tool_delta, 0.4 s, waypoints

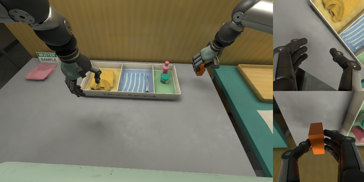R 365 434 514, -1 97 24, -100 -1 -1, 26, tips 0 -24 145, 23 20 146, 0 20 146, -23 21 146. L -197 355 306, 0 100 9, 78 -6 62, 58, tips 0 39 145, 23 -36 147, 0 -37 147, -23 -36 147. Base. Head 3 52. Camera 561, 0 79 61, 100 0 0

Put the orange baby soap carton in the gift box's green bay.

R562639474502501506485t500506498i500497499m500496499r500498499 L500500500500500500499i500500500m500500500r500500500 B500500500
